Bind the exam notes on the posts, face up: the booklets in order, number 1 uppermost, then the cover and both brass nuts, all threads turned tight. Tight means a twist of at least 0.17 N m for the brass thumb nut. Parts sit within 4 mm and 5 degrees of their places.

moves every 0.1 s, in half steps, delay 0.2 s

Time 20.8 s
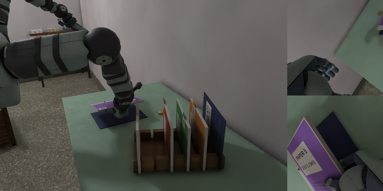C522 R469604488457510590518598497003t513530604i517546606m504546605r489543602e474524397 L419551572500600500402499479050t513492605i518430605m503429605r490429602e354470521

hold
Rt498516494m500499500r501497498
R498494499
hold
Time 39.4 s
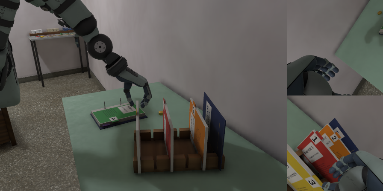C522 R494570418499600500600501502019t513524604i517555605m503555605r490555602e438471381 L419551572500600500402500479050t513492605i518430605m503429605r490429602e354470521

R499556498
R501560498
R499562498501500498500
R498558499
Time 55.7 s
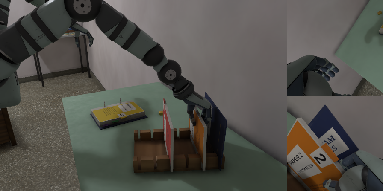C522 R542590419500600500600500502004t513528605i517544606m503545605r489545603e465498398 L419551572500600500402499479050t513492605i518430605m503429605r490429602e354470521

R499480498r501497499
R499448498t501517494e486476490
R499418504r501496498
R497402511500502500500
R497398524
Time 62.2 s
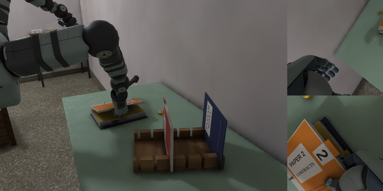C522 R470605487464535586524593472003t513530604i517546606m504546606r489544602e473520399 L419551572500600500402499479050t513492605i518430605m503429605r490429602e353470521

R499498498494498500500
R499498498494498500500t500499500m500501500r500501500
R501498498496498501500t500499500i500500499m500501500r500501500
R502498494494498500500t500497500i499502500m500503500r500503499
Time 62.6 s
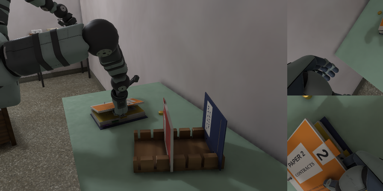C522 R470605487463538585524592470006t513529605i517548606m504547606r489546603e472519400 L419551572500600500402499479050t513492605i518430605m503429605r490429602e353470521

R509498478487498496500t500494500i500508499m500507499r501506499
R515500463479498492500t500495500i500509498r500510500
R520506456474500488500t500498500i501507498r501508499
R520508456475500486500i501501500r501505499
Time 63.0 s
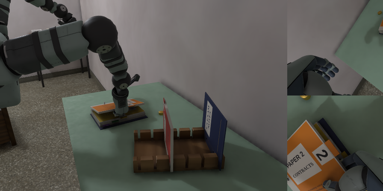C522 R471605485462544581525590464013t513526605i516551606m504551606r489550602e472516402 L419551572500600500402499479050t513492605i518430605m503429605r490429602e353470521

R521500450478500489500i501498501r501500500
R524486449483500493500r500498501e495480488
R520454462491498495500i500498500
R513422477495496494500
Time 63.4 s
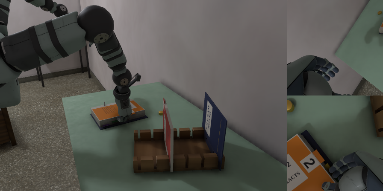C522 R475606475466561572532579448020t513524605i517556605m504555605r490558602e470510404 L419551572500600500402499479050t513492605i518430605m503429605r490429602e354470521

R519408479498488487500
R529410473497480480500
R537418467496476478500
R540426464494474477500
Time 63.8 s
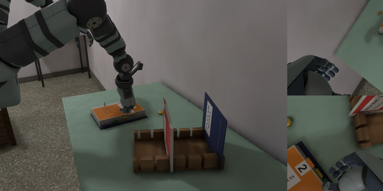C522 R480592469467566567540574446019t513524605i517555605m504555605r490555602e466500398 L419551572500600500402499479050t513492605i518430605m503429605r490429602e354470521

R541432462495474475500
R539436461495474475500
R537440459492474477500
R537446459490476476500
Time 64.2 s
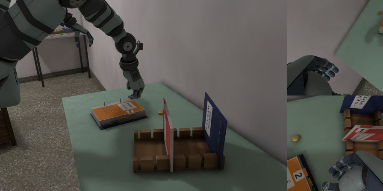C522 R490574460468576557564562455018t513524605i517555605m504555605r490555602e457486391 L419551572500600500402499479050t513492605i518430605m503429605r490429602e354470521

R537456459490476476500
R536464456488476478500
R537474455486476477500
R535482452485474479500
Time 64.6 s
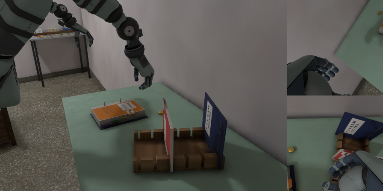C522 R497564452472584547580547463018t513524605i517555605m504555605r490555602e452481388 L419551572500600500402500479050t513492605i518430605m503429605r490429602e354470521

R531492451485476479500
R532500449484476478500
R531512447481476480500
R529518446480478482500
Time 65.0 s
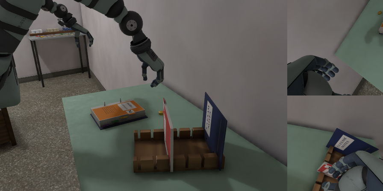C522 R505560441479592532592529475018t513524605i517555605m504555605r490555602e449478385 L419551572500600500402499479050t513492605i518430605m503429605r490429602e354470521

R527524445480478482500e510508488
R527528443479478481500e513512485
R528532442479478481500e512512489
R524532447480480482500
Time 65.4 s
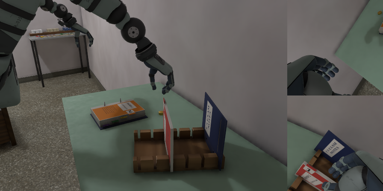C522 R513565427491599513599511491018t513524605i517555605m504555605r490555602e449479382 L419551572500600500402500479050t513492605i518430605m503429605r490429602e354470521

R512520468489488488500
R503506490497496497500
hold
R498498499
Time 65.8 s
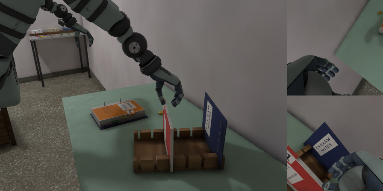C522 R518571418500600500600500502018t513524605i517555605m504555605r490555602e451481380 L419551572499600500402499479050t513492605i518430605m503429605r490429602e354470521

hold
hold
R498520499
R498542501
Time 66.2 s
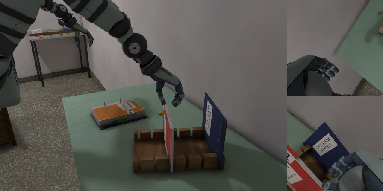C522 R518571418500600500600500502018t513524605i517555605m504555605r490555602e451481380 L419551572500600500402499479050t513492605i518430605m503429605r490429602e354470521

R498556499
R498560499
R497562497
R499556498
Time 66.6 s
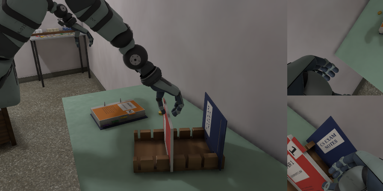C522 R518582418500600500600500502018t513524605i517555605m504555605r490555602e456486383 L419551572499600500402499479050t513492605i518430605m503429605r490429602e354470521

R498534499
R498510499
hold
hold
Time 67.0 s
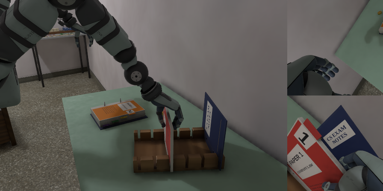C522 R518590418500600500600500502018t513524605i517555605m504555605r490555602e460490384 L419551572499600500402499479050t513492605i518430605m503429605r490429602e354470521

Rt500503500i500497500m500497500r500496500
Rt500505500i500495500m500495500r500494500
Rt500505500r500494500
Rt500505500i500495500m500495500r500494500
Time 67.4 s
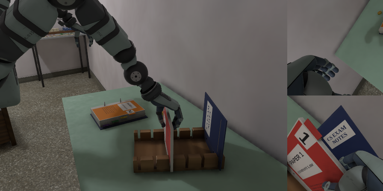C522 R518590418500600500600500502016t513525605i517553605m504554605r490553602e460490384 L419551572500600500402500479050t513492605i518430605m503429605r490429602e354470521

Rt500505500i500495500m500495500r500494500
Rt500505500i500495500m500495500r500494500
Rt500500499i500494500m500495500r500499499
Rt500505498i500498499m500499499r500498499
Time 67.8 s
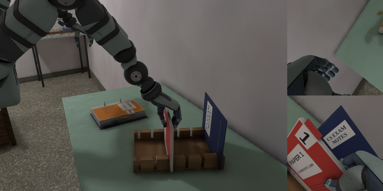C522 R518590418500600500600500502006t513529605i517548606m504548605r489547603e460490384 L419551572500600500402499479050t513492605i518430605m503429605r490429602e354470521

Rt501512496i500496497m500499498r500497499
Rt502518494i500494496m500498498r500498499
R499480498t502519493i499492496m500496498r501497499
R499446498i499492497r501496498
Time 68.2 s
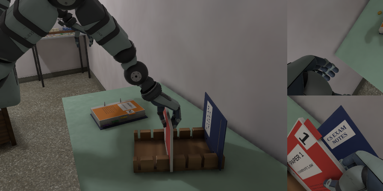C522 R518590418500600500600500502004t513529605i518546605m504547605r489546603e460490384 L419551572500600500402499479050t513492605i518430605m503429605r490429602e354470521

R499418502t501517494
R497404510
R497398518i500491497
R498396527i499489496r500499500
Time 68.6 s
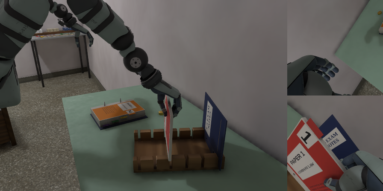C522 R518575419500600500600500502003t514531604i517548606m503546605r490544602e453482382 L419551572500600500402499479050t513492605i518430605m503429605r490429602e354470521

R498398535502502501500
R493400544503502503500e470474518
R482430553509504511500
R468482564517508520500
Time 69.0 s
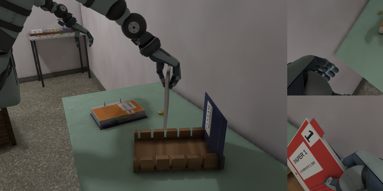C522 R517553427499600502600501502003t514531604i517548606m503546605r490544602e444474385 L419551572499600500402499479050t513492605i518430605m503429605r490429602e354470521

R462524566522512525500
R462544564523512528500
R460548557523512528500
R457548552524514526500
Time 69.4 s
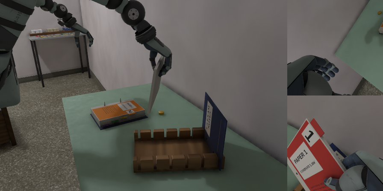C522 R510553440485598515599516496003t514532604i517548606m503546605r490544602e445475388 L419551572500600500402499479050t513492605i518430605m503429605r490429602e354470521

R457544548521516527500t499515494i500488495r500498499
R456540543521516527500
R458538542519516527500
R460536536517518526500
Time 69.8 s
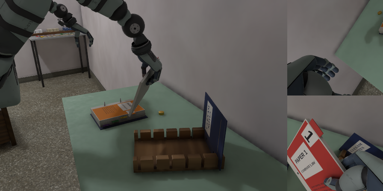C522 R500565454466587536591540490003t513531604i517547606m503546605r489544602e454483389 L419551572500600500402500479050t513492605i518430605m503429605r490429602e354470521

R459536534517520528500
R460534530517520528500
R462532528517520528500
R465532525515520527500
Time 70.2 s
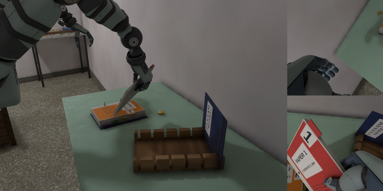C522 R491573463455573552578560483003t513531605i517547605m503546605r489544602e460490388 L419551572500600500402499479050t513492605i518430605m503429605r490429602e354470521

R466532521513522527500
R470532518511522526500
R473530515510522528500
R475530513510522528500
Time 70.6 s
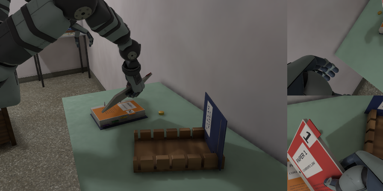C522 R484579468452559565563575479003t513531605i517547605m503546605r489544602e464496387 L419551572500600500402499479050t513492605i518430605m503429605r490429602e354470521

R475530513510524528500
R476530512508524528500
R478530510509524526500
R478530510509524526500
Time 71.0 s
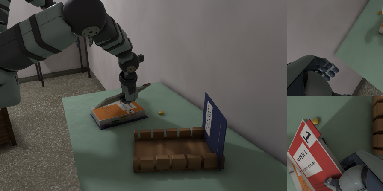C522 R479586472453543577541588476003t513531605i517547605m503546605r489544602e468504385 L419551572500600500402499479050t513492605i518430605m503429605r490429602e354470521

R483524507506518521500t498516494m500497499
R491510502503508509500
R497500497501502502500
hold
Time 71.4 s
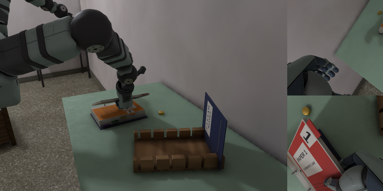C522 R476592475459532586522594476003t513531605i517547605m503546605r489544602e471513383 L419551572500600500402499479050t513492605i518430605m503429605r490429602e354470521

hold
R490506520514500502500
R479514542525502506500
R478516546525502506500
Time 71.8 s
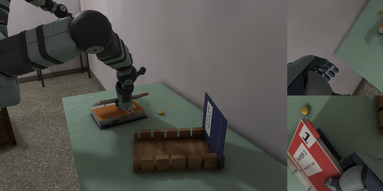C522 R475592477459527587521596480003t512530605i517547605m503546605r489544602e472515383 L419551572500600500402500479050t513492605i518430605m503429605r490429602e354470521

R480516540524502503500
R483520530516502503500
R486520519508500502500
R493510508
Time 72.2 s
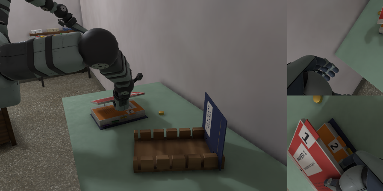C522 R471595485460512591518598495003t512530605i517547605m503546605r489544602e474523385 L419551572499600500402499479050t513492605i518430605m503429605r490429602e354470521

hold
hold
hold
R497504495501502502500
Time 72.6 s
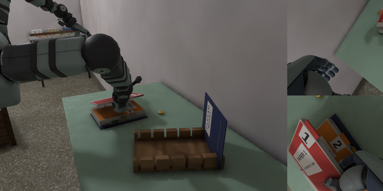C522 R470598487460511591518598496003t512530605i517547605m503546605r489544602e474526387 L419551572500600500402499479050t513492605i518430605m503429605r490429602e354470521

R497510495503502505500
R499512498498500501500
R501510498489500495500
R499508498484500491500
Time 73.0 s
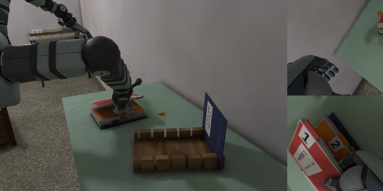C522 R470599487460509591516599497003t512530605i517547605m503546605r489544602e474528387 L419551572500600500402500479050t513492605i518430605m503429605r490429602e354470521

R499506498482500490500
R498504499482500490500
R499506498481500492500
R499506496481500492500
